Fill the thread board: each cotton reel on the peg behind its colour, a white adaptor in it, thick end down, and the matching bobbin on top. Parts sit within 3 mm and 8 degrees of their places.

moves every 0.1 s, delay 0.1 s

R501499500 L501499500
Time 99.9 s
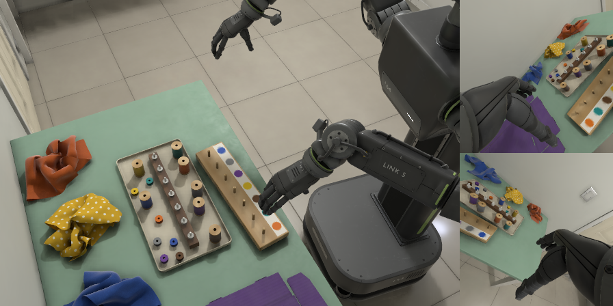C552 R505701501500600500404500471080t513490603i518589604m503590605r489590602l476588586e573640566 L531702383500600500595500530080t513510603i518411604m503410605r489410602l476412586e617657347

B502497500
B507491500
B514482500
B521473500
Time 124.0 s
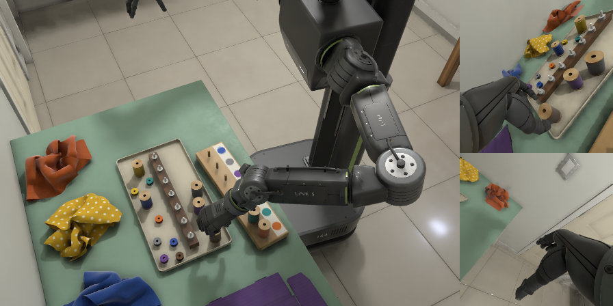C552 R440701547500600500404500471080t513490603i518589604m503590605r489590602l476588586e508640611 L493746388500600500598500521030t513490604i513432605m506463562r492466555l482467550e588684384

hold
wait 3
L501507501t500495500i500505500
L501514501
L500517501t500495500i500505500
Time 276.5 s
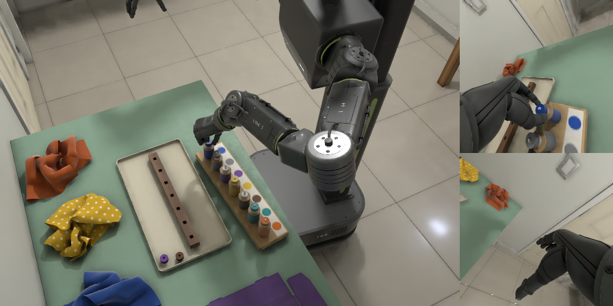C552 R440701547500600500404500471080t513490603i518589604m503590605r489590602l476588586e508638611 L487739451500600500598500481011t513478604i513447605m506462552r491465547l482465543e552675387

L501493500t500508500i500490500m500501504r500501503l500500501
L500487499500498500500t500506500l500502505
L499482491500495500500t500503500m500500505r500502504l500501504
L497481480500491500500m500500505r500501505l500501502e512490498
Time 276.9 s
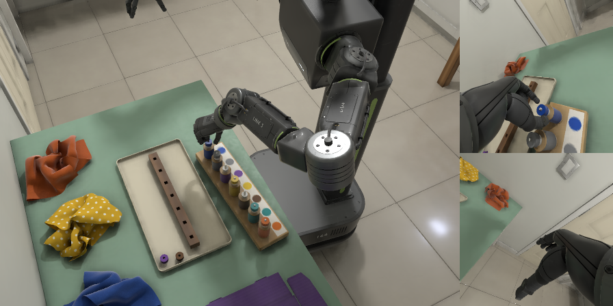C552 R440701547500600500404500471080t513490603i518589604m503590605r489590602l476588586e508638611 L487737451500600500599500485021t513485604i513438605m506463556r491466550l482466546e553674387

L493487465500488500500m500500505r500500504l501501502
L490494452499487500500m500500504l501501502
L489502443499486500500
L489506440499486500500r500500501l500500502
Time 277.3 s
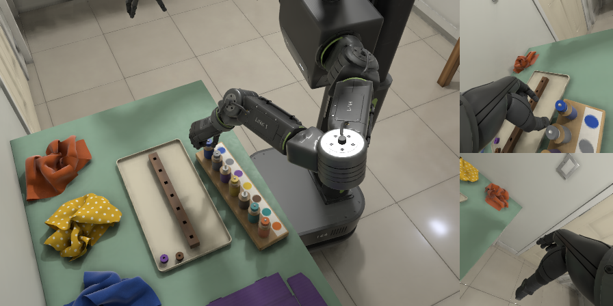C552 R440701547500600500404500471080t513490603i518589604m503590605r489590602l476588586e508638611 L484733439500600500600500498022t513484604i513437605m506463561r491466554l482467548e561673385

L489510439500486500500m500500501r500500501
L488512440500486500500
L488513440499486501500
L488515440499486501500e506505499
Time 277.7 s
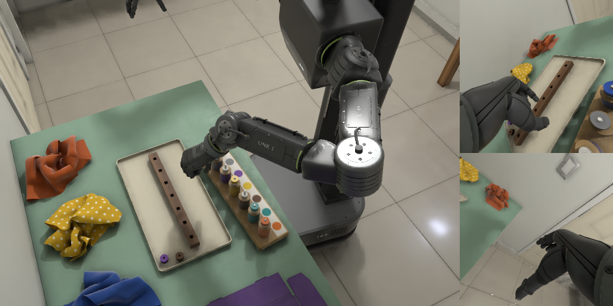C552 R440701547500600500404500471080t513490603i518589604m503590605r489590602l476588586e508638611 L480736418501600501599499515022t513484604i513437605m506463562r491466555l482467550e567677384

L488516441499486501500e501501500
L489517441499486500500e498502500
L489518442499486500500e492503501
L489519443499486500500
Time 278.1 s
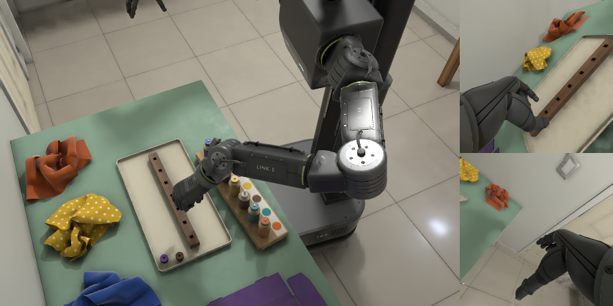C552 R440701547500600500404500471080t513490603i518589604m503590605r489590602l476588586e508639611 L475742398500600501595500531022t513484604i513437605m506463562r491466555l482467550e567678384

L489519448499486501500
L491519455499486501500
L493518465499487501500
L495517476499489500500
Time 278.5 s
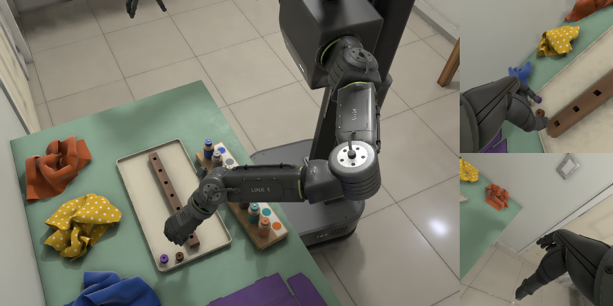C552 R440701547500600500404500471080t513490603i518589604m503590605r489590602l476588586e508639611 L472749380500600501589499546022t513484604i513437605m506463562r491466555l482467550e563679384

L497513487499493500500
L499509495499496500500
hold
hold
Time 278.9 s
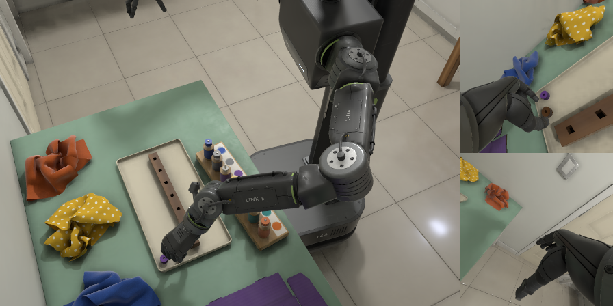C552 R440701547500600500404500471080t513490603i518589604m503590605r489590602l476588586e508639611 L471753375500600500585500553022t513484604i513437605m506463562r491466555l482467550e561681385

L501500500
hold
hold
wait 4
L500506501t500495500i500505500
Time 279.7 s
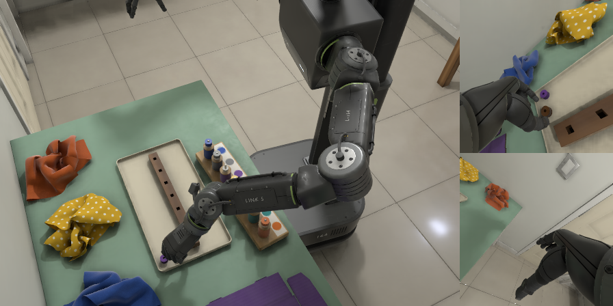C552 R440701547500600500404500471080t513490603i518589604m503590605r489590602l476588586e508639611 L471754375500600500585500553022t513484604i513437605m506463562r491466555l482467550e561681385

L500512500
L500514500t500495500i500505500
L500511500t500496500i500505500
L501506501t500496500i500505500
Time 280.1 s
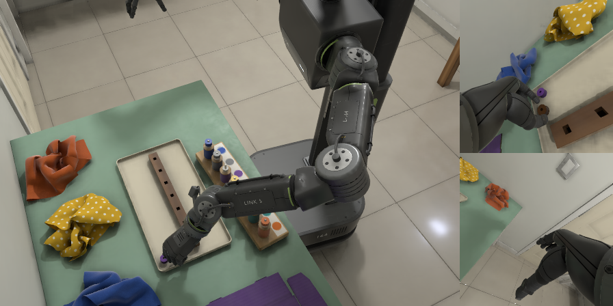C552 R440701547500600500404500471080t513490603i518589604m503590605r489590602l476588586e508639611 L471758375500600500584500553013t513479604i513442606m506463562r491466555l482467550e559682385

Lt500496500i500505500
L501500501t500496500i500506500
Lt499496500i500506500
L501495501500502500500t500497499i501504499
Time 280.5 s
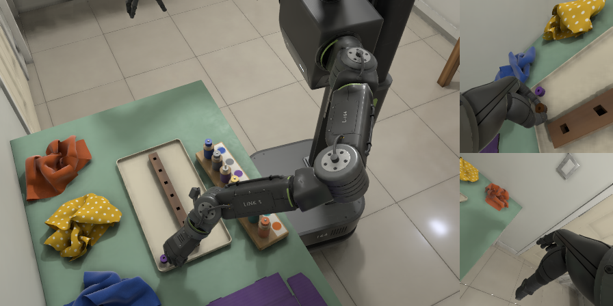C552 R440701547500600500404500471080t513490603i518589604m503590605r489590602l476588586e508639611 L471759375500600500585500553008t513476605i513447606m506463562r491466555l482467550e559683385

L502490502500506500500t501491497i502509496m500500498r500500498l501500499
L507482506500511500500t502486495i503514494m500500497l501500498
L513476511500514500500t502485495r500500497
L522471518500517500500i501514495m500500497l501500498
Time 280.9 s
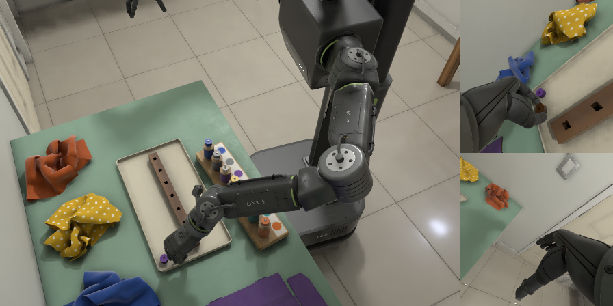C552 R440701547500600500404500471080t513490603i518589604m503590605r489590602l476588586e508639611 L472754376500600500590500545007t513475604i514448605m506463560r492466553l482467548e563681384

L530468525500518500500m500500497r500500498l501500498
L537468531501519500500r500500498
L541468535501519500500m500500497r500500498l500500498
L544470537501519500500
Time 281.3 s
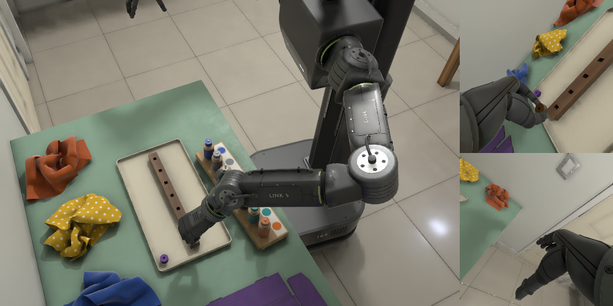C552 R440701547500600500404500471080t513490603i518589604m503590605r489590602l476588586e508639611 L483743386500600499597500525007t513475604i513448605m506463557r492466551l483467546e579681383

L545472539501518500500m500500498r500500498l500500498
L546474540501518499500m500500498r500500498
L546477540501519499500
L544481537500519499500e539515512
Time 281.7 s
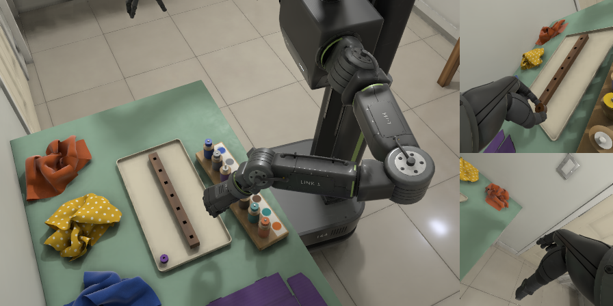C552 R440701547500600500404500471080t513490603i518589604m503590605r489590602l476588586e508639611 L499734399499600499600501503007t513475604i513448605m506463554r492467549l482467544e595684385

L539486533500519499500m500499498r500499499l500499499e534516511
L531493527501518499500
L523500521501516499500
L514504512501511499500
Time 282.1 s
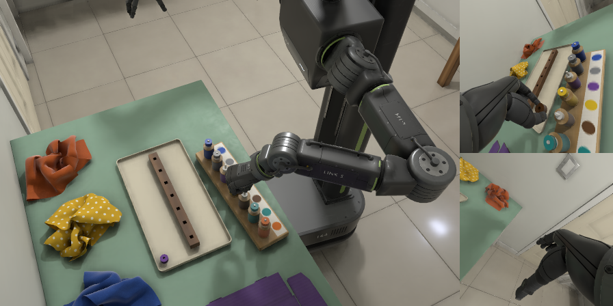C552 R440701547500600500404500471080t513490603i518589604m503590605r489590602l476588586e508639611 L510731409500600499598500483007t513475604i513448605m506462552r492466548l482466543e606689389

L508506506t501486496r500499499l500499499
hold
hold
hold
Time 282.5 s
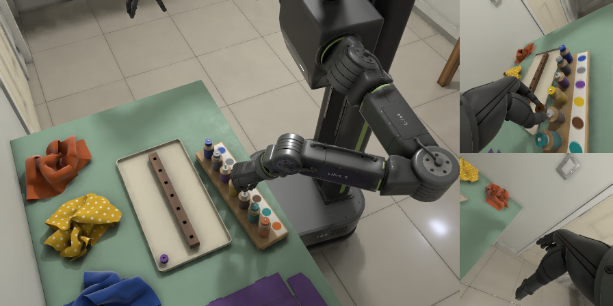C552 R440701547500600500404500471080t513490603i518589604m503590605r489590602l476588586e508639611 L512733410500600500597500478007t513475604i513448605m506462552r492465547l482465543e607690389

Lr499499499
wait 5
L500501500
L500503500
L501505500
L501506500
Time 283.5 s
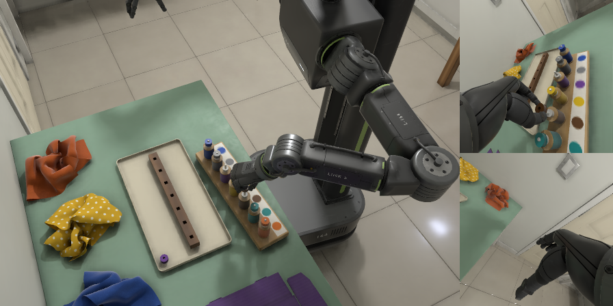C552 R440701547500600500404500471080t513490603i518589604m503590605r489590602l476588586e508639611 L511734410500600500597500478007t513475604i513448605m506462552r491464547l482465542e607690389

L501507500
L501507500
L501506501
L501506501
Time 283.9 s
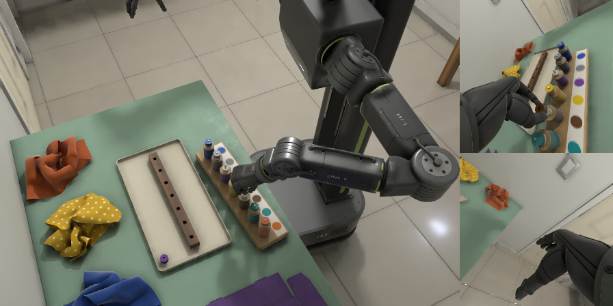C552 R440701547500600500404500471080t513490603i518589604m503590605r489590602l476588586e508639611 L512736410500600500597500478007t513475604i513448605m506462552r491464547l482465542e607690389

L501506501
L501507500
L501506500
hold
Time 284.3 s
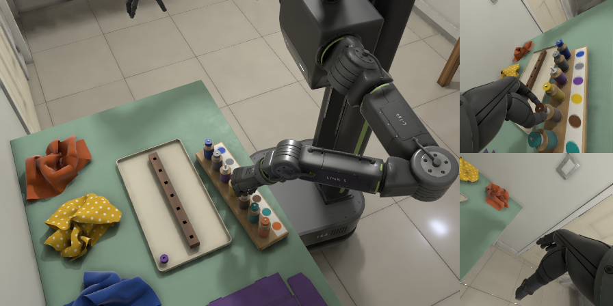C552 R440701547500600500404500471080t513490603i518589604m503590605r489590602l476588586e508639611 L512738410500600500597500478007t513475604i513448605m506462552r491464547l482465542e607689389

hold
hold
L501499501500501500500t501489497i502510497
L500500501500503501500t500496499i500504499
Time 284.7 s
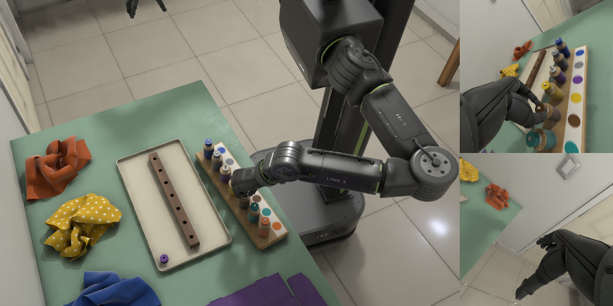C552 R440701547500600500404500471080t513490603i518589604m503590605r489590602l476588586e508639611 L512739410500600500597500478007t513475604i513448605m506462552r491464547l482465542e607689389

Lt500501500i500499500
L501500500500503500500t500501500i500499500
L501499500500503500500t500502500i500498500
L501498500500504500500t500502500i500498500
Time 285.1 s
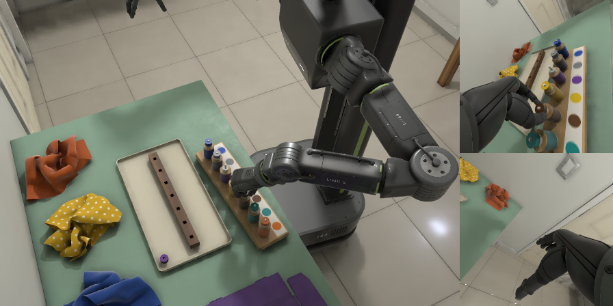C552 R440701547500600500404500471080t513490603i518589604m503590605r489590602l476588586e508639611 L512739410500600500597500475010t513477604i513446605m506462552r491464547l482465542e607689389

L501493501t500506500i500494500m500501502r500501501l500500501
L499487499t500507500i500492500m500501505r500502503l500501503
L491485494500503500500m500502506r500500504l500502505
L479487486500505500500i500496500m500501506r500501503l500501504
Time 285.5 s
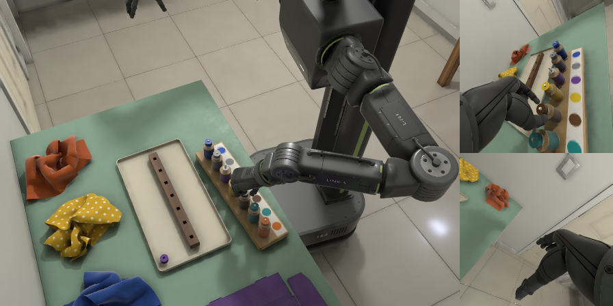C552 R440701547500600500404500471080t513490603i518589604m503590605r489590602l476588586e508639611 L511737409500600500596500472018t513482604i513440605m506463555r491466549l481466544e606689389

L466496476500506500500m499500505r500500505
L456503468500506500500l501500501
L450509464500507500500m500500502r500500504l501500501
L448513462499507501500l501500501
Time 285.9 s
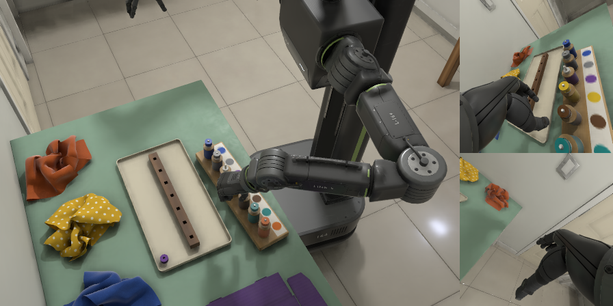C552 R440701547500600500404500471080t513490603i518589604m503590605r489590602l476588586e508639611 L500736401501600501594500465021t513484604i513437605m505463561r491466554l482467548e591683384

L447516462499507501500m500500501l500500501e437482496
L447517462499506501500l500500501
L447518461499506501500l500500501
L449520462498506501500
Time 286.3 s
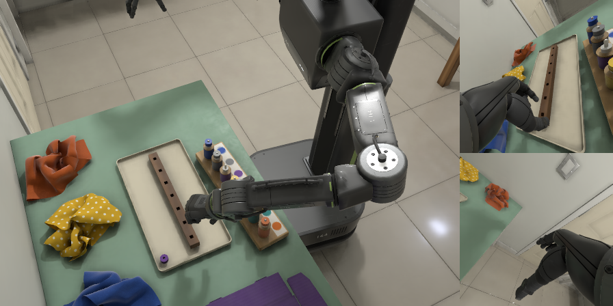C552 R440701547500600500404500471080t513490603i518589604m503590605r489590602l476588586e508639611 L481741388501600501590500457021t513484604i513437605m505464562r491466555l482467549e569678383

L453521466498507501500
L460521472499507501500l501500501
L469520479499506501500
L479519486499505501500
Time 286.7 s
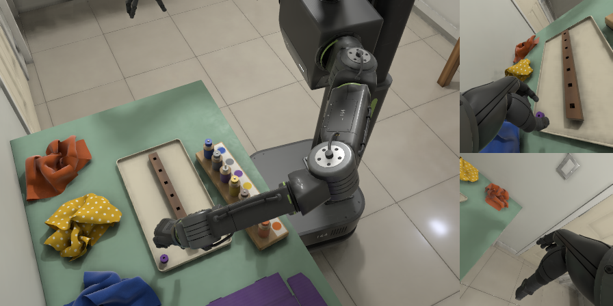C552 R440701547500600500404500471080t513490603i518589604m503590605r489590602l476588586e508639611 L466748376501600501586500449021t513484604i513437605m505464562r491466555l482467550e548685388

L489515492499503501500
L496511496
L499506499
hold
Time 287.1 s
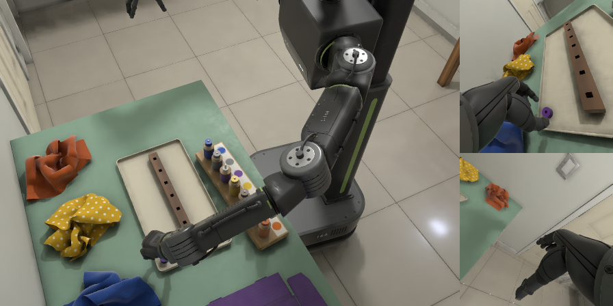C552 R440701547500600500404500471080t513490603i518589604m503590605r489590602l476588586e508639611 L461753373500600501584500446021t513484604i513437605m505464562r491466555l482467550e542689392

hold
hold
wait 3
L501506501t500495500i500505500
L501512502
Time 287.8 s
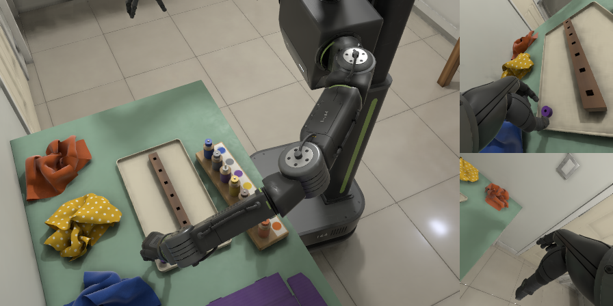C552 R440701547500600500404500471080t513490603i518589604m503590605r489590602l476588586e508639611 L461754373500600500584500446021t513484604i513437605m505464562r491466556l482467550e542689392

L501515502i500505500
L501511502t500496500i500505500
L501506501i500505500
Lt500497500i500505500
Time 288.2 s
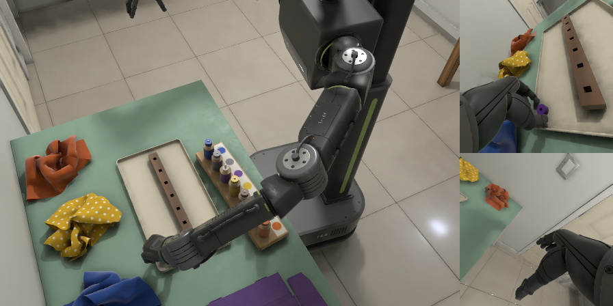C552 R440701547500600500404500471080t513490603i518589604m503590605r489590602l476588586e508639611 L461758374500600500584500446013t513479604i513443605m505464562r491466556l482467550e541692392

Lt500496500i500505500
Li500505500
L502495502t500501500i500501500
L503491504t500495499i501506498
